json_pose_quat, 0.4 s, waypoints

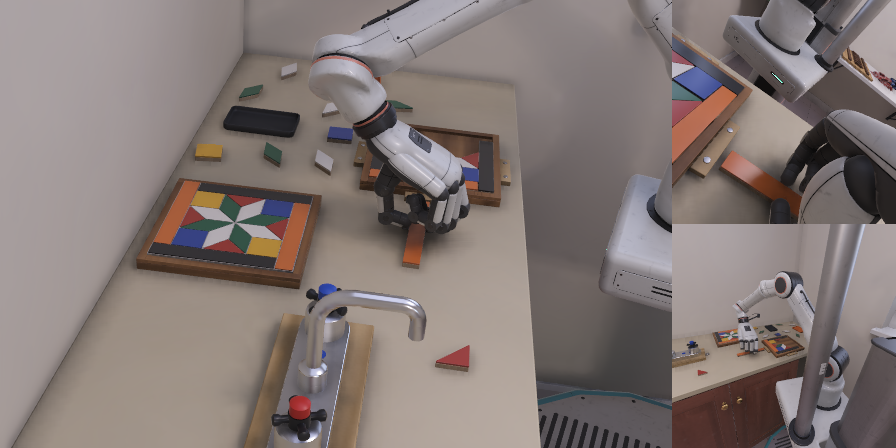R 461 273 4, 0 0 -100, -98 -22 0, 7, tips 25 45 155, 26 86 157, 9 62 106, -14 57 94, -30 55 85. Base. Camera 167 1438 768, 29 -79 -54, -92 -39 7
{"arm": {"position": [0.461, 0.273, 0.004], "rotation": [0.001, 0.781, -0.625, 0.001], "gripper": 0.007, "thumb": [0.025, 0.045, 0.155], "index": [0.026, 0.086, 0.157], "middle": [0.009, 0.062, 0.106], "ring": [-0.014, 0.057, 0.094], "little": [-0.030, 0.055, 0.085]}, "base": [0.000, 0.000, 0.000]}

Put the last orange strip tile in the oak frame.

{"arm": {"gripper": 0.000, "thumb": [0.025, 0.057, 0.149], "index": [0.027, 0.072, 0.151], "middle": [0.009, 0.061, 0.101], "ring": [-0.014, 0.057, 0.090], "little": [-0.029, 0.055, 0.081]}}
